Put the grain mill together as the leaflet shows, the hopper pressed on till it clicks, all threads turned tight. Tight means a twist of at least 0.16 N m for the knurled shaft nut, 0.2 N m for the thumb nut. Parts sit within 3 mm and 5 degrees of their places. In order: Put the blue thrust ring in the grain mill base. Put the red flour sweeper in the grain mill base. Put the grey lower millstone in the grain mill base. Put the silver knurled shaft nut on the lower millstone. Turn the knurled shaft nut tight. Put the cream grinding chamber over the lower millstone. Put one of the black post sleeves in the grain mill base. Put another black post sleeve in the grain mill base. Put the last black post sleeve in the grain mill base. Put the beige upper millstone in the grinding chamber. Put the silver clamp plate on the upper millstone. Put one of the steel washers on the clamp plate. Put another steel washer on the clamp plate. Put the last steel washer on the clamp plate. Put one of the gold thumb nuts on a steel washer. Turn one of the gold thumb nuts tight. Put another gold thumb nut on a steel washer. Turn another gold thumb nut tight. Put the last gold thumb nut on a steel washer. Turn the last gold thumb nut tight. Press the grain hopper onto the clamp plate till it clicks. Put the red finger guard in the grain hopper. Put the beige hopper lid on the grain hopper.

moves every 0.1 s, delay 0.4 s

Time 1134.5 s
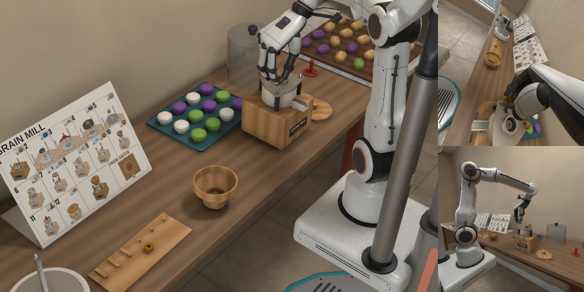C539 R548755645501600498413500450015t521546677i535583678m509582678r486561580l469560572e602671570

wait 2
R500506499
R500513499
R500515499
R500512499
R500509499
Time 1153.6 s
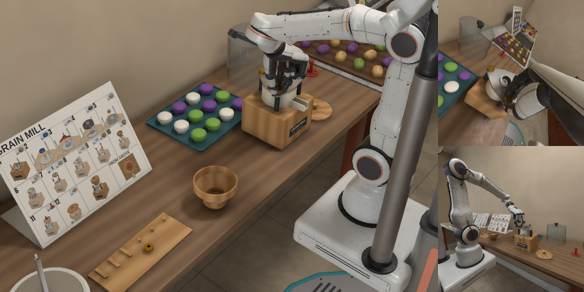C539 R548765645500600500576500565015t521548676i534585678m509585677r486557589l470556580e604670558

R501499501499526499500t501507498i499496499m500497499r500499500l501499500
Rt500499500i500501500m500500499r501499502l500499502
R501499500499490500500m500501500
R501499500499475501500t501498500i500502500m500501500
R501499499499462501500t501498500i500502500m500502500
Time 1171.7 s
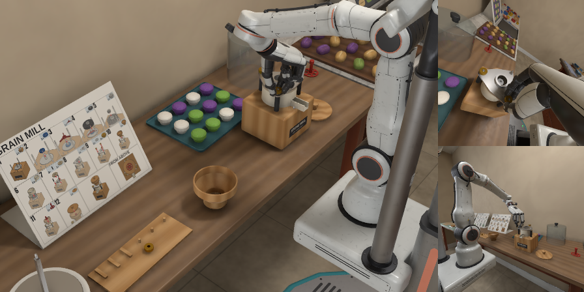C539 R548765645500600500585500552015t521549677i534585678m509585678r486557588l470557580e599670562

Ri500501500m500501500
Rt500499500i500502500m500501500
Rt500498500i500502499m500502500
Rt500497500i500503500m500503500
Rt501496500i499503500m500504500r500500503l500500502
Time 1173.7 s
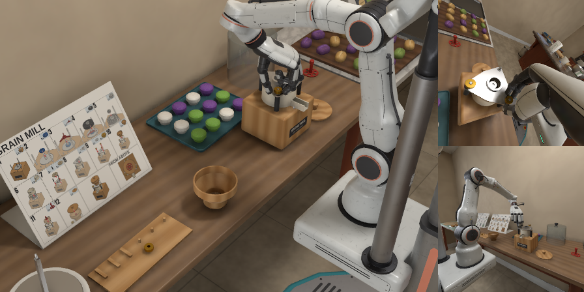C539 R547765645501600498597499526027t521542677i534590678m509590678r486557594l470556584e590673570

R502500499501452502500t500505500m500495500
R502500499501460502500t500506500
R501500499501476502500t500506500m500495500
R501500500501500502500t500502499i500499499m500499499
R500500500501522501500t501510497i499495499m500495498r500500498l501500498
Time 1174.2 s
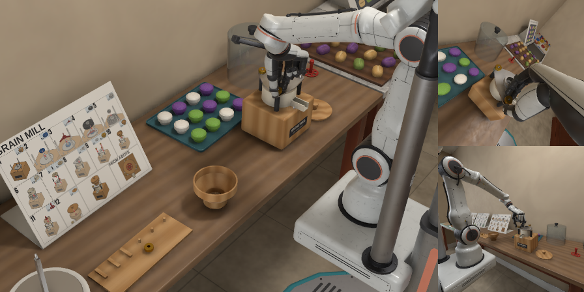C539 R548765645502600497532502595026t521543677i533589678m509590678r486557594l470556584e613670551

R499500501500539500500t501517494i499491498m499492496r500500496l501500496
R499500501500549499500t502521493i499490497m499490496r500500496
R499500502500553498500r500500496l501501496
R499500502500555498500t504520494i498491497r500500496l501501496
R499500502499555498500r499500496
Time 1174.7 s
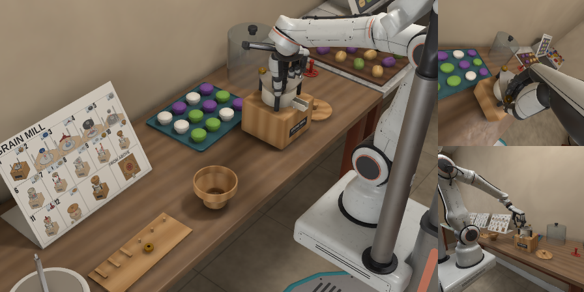C539 R548765644500600499525501597018t521548676i533588678m509586678r486557593l470556583e619672544

R500500502499553498500r499501496l500501497
R500500502499546498500r500501496l500501497
R501500502499536499500t502513496i499494498m500495498r500500498l500500498
R501499502499519500500t500503499i500498499m500499499r500499501l501499501
R501499501499502500500t500499500i500501500m500501500r500499503
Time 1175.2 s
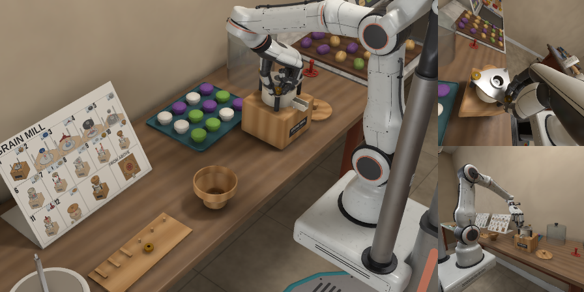C539 R547765645501600500595500532016t520548676i533587678m508584677r486557586l470557577e596671564

R501499500500484500500t501499500i500502500m500501500l501500502
R502499500500470500500t501498500i500502500m500502500l500500501
R502499499500457501500t500498500i500502500m500502500
R501499499500449501500t500498500i500501500
R502499498500447501500
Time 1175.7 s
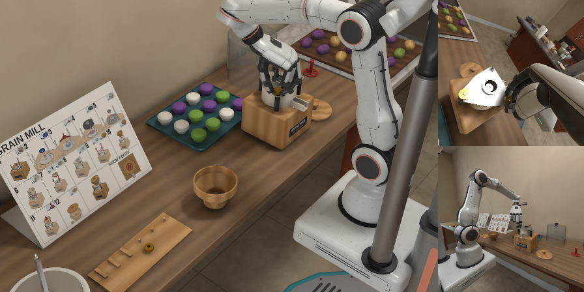C539 R547766645501600499600499495019t520547676i534588678m508586677r486557585l470557576e586674575

R502499499500447501500i500499500
R502499499500448502500
R501499499500451502500t501504500m501498500r500500508l500499508
R501499498501459502500t501505500i500497500m501496500
R501500499501471502500t501505500
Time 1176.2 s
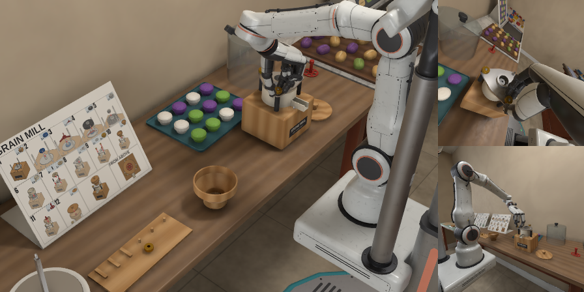C539 R548766645502600498568500574024t520544677i533590677m508588678r486557586l470557577e602670559

R501499500501495502500t500499500i500497501m500501500
R501500500501519501500t500505499i499500500m500498499l501500500
R500500500501537500500t500513496i499496498m499494497r500501497l501500497
R499500501500548499500t502521494i499493497m499490496r500500496
R499500502500552499500t502521493i499491497m499490496r500500496l501500496
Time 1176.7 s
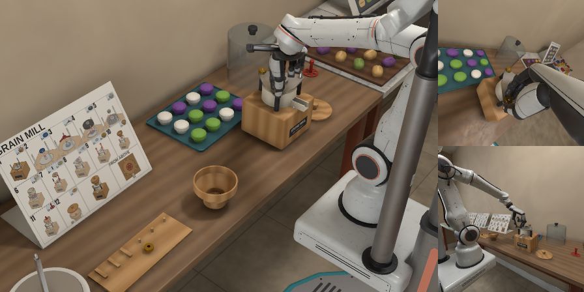C539 R548766645502600498502502600019t522546677i534588678m509586678r486557594l469556585e620672542

R499500502500553498500t503520493r499500496l501501496
R500500502500554498500r499500496
R500500502499554498500r500501496l500501497
R500500502499549499500r500501496l500501497
R501500502499540499500t503515496i499494498m500494498l500500498
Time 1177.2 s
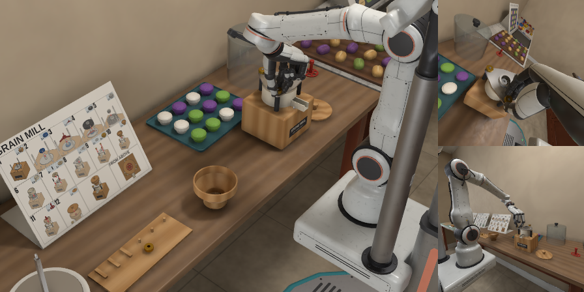C539 R548765644500600500578500562015t520549676i534587677m508584677r486557589l470556580e603670559

R501499502499523499500t501505499i500498499m500498499r500500501l500500501
R502499501499505500500t500499500i500501500m500501500r500499503
R502499501499487500500t500499500i500501500m500501500
R501499500499472501500t501498500i500502500m500502500
R501500499500460501500i500502500
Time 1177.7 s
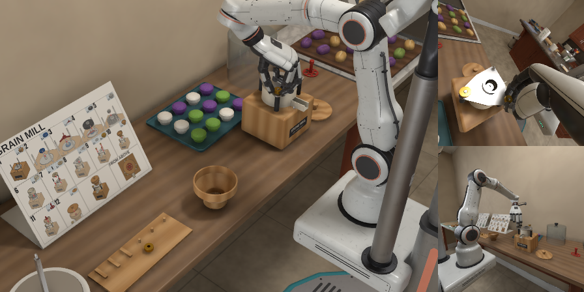C539 R547765645502600499600498490016t520549676i534587677m508585677r486557585l469557577e586674575

R502499499500451501500i500501500
R502499498500447501500i500499500
R502499498500447502500t500500499i500498500
R502499498500447502500
R502499499501449502500t500499500i500501501m501499500r500501507l501498507
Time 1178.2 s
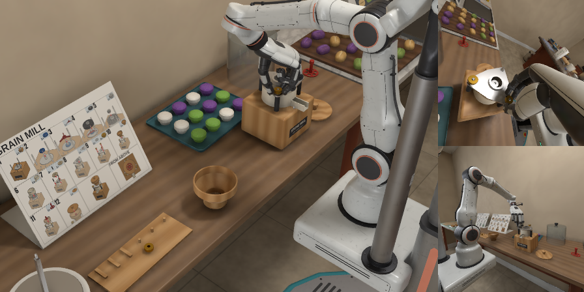C539 R547766645501600498593499536022t521545676i534589677m508588678r486557587l469557578e592672568

R501499499501456502500t500498501i500498501m501496501
R501499499501467502500
R501500500501491502500i500495500m500501500l500500501
R500500500501515501500t501501500i500499500m500498499
R499500500501534500500t501509498i499496499m500495498r499500498l500500498
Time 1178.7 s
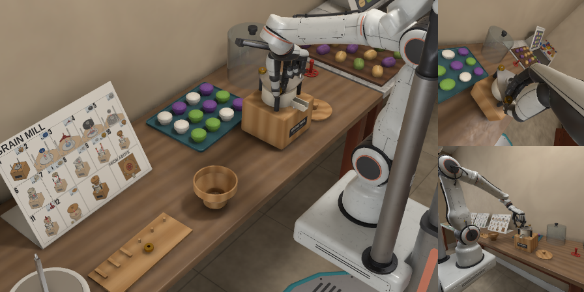C539 R548766645502600498515502599022t521544676i534588678m509587678r486557593l470555584e619671545

R500500500500546499500t502516495i498493497m500490496r500500496l501500496
R500501500500552499500t502521493i498490496m499488495r500500496
R499501501500554498500t502519494r500500496l501501496
R499500501499554498500r500500496l501501496
R500500501499554499500r500500496
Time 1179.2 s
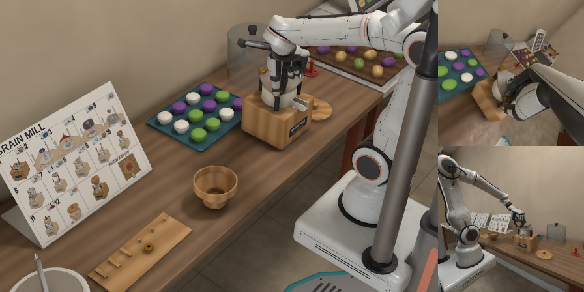C539 R548765645500600499544501590017t522546676i534585678m509585678r486557592l470555583e614670550

R500500501499550499500r500501496l500501497
R500500500499541499500t501516496i498493498m500491497r500500497
R500500500499527499500t501506498i499497499m500496498r499500500l501500500
Rt500499500i500501500m500500499r500500502l501499502
Rt501498500m500500499
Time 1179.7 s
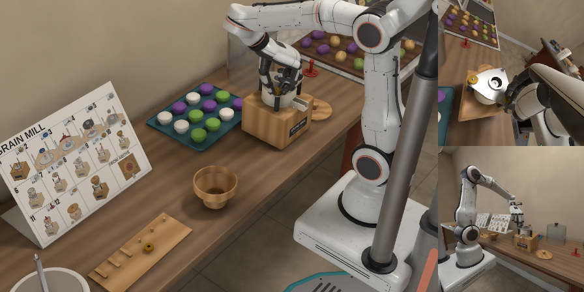C539 R548765645501600500599499513016t521547676i534584677m508584678r486557585l470557577e590673570

Rt501498500i500501500m500501500r500500501
Rt501498500i500501500m500501500
hold
Rt500501500
Rt500501500i500500499
hold
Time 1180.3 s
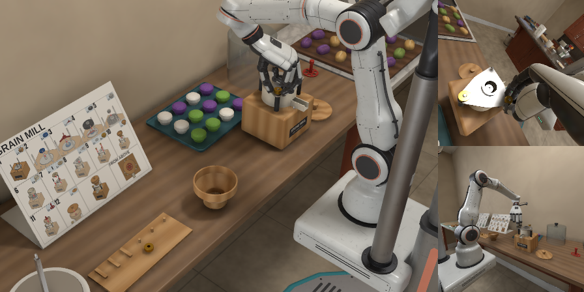C539 R547766645502600499599498490022t521544676i534587678m509587678r486557587l470556578e585675576

hold
R501499500
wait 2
R501499500500488501500
R501499500500474501500
R501499498500463501500
R501499499500457500500t500500501i500501501r499500507l500499507
R501499498500458500500t500503501i500499501
R501499498500467501500i500498501
R501499499501493501500t500501500i500496500
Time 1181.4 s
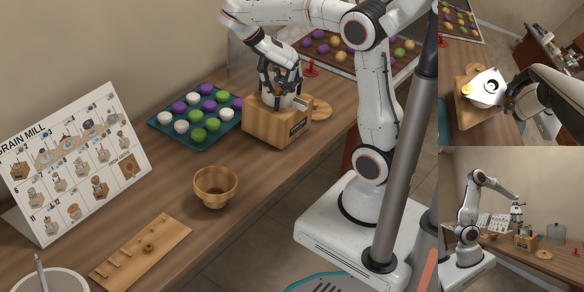C539 R547766645501600499600499509021t522545676i534588677m508588678r486557587l470556578e588673572

R501499500501518500500t500499500i500495500
R500500501501536499500t500507498i499497499m500497499l500500499
R500500501500544499500t502520494i498493497m500492497r500501497l501501497
R500501501500543499500t503531490i497487495m500487495r500500496l501501496
R501501501500536499500t503524492i498489496m500490495l501500498
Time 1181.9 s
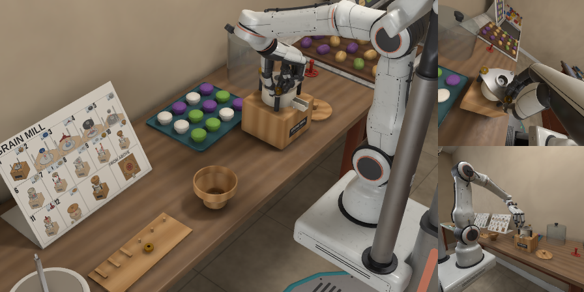C539 R548765645501600499582500557020t521545677i534586678m508587678r486557594l470555585e599670562

R501500500499521500500t502507498i499496499m500496498r500500501l500499501
R502500500499504500500t502497500i500501500m499500500r500500503l499500503
R502500499499487501500t502496500i500502500m499501500l500500502
R501500499500473501500t502497500i500503500m500502500l500500501
R501499499500460501500t501497500i500503500m500503500
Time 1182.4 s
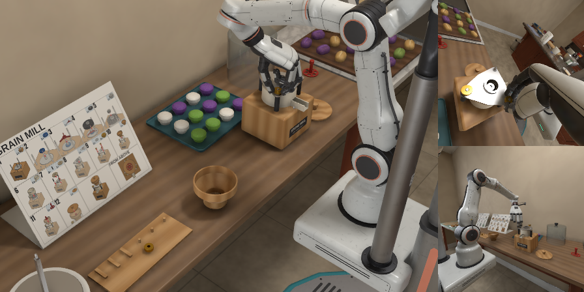C539 R547765645502600500600498492015t519549676i534585678m509587677r486557590l470556581e586674575

R501499499500450501500t500498500
R502499498500446501500m500501500
R501499498500446501500i500501501
R501499498501448502500m500499500
R502500499501450502500
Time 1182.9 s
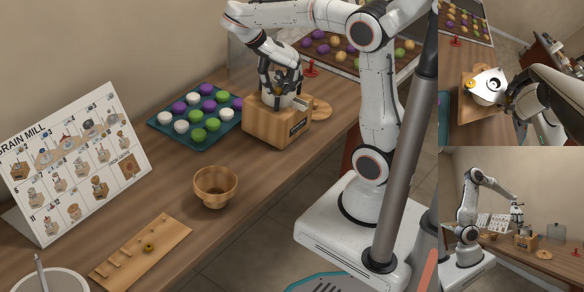C539 R547766645501600498596499527023t521544676i534588678m508589677r486557593l469556584e592672568

R502500499501457502500i500501500
R501500499501467502500
R501500500501481502500
R501499500
R500499500501499501500i501500500
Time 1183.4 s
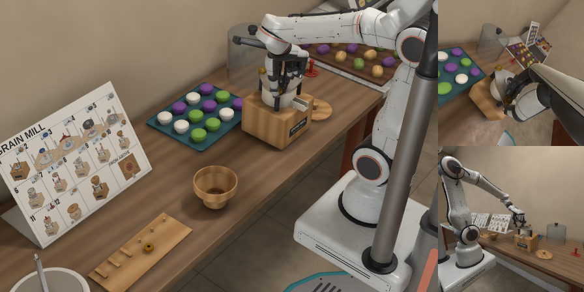C539 R548765645502600498530502595025t521543676i534589678m508589677r486557593l469556584e616671548

Ri500501500m500501500
Rr500500501
Rl501500501
hold
hold
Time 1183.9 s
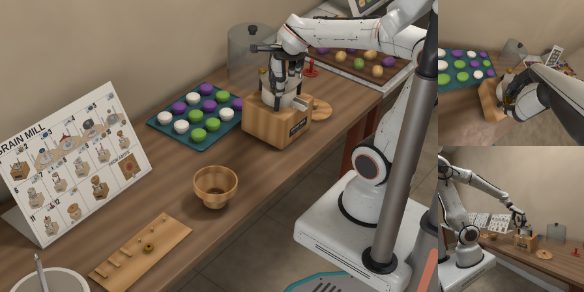C539 R548765645501600499497501600025t521543676i534590678m508589677r486557593l469556584e622673540

hold
Ri500499500
R500501500
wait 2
R500500500499500500500
hold
Rt500501501i500497500m501499501
Rt500504500i500495500m501496500
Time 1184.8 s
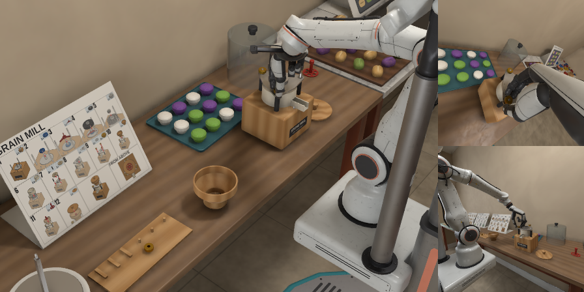C539 R548766645501600499498501600025t521543676i534590678m508590677r486557594l470555585e622673540

R501501499t500505500i500494500m500495500
Rt500505500i500494500m500495500
R500501499500501500500t501505499i499497499m500498499
R500501499500508500500t502521493i498489496m499490495r500500497l501500497
R500501499500515499500t504536485i496482492m499483491r500500496l501501496
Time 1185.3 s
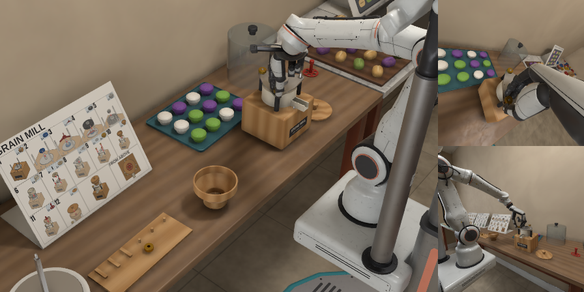C539 R548766645501600498498502600020t521545677i534586678m509587678r486557594l470555585e621673540

R500501500500519499500t505541481i496478491m499480490r500500496
R500500500499520499500t506540482m499480490r500500496l501501496
R501500500499521499500i496480492r500500496
R500500501499521499500t508539483m498479490r500501496l501501497
R500500500500520499500t509539483r500501496l500501497
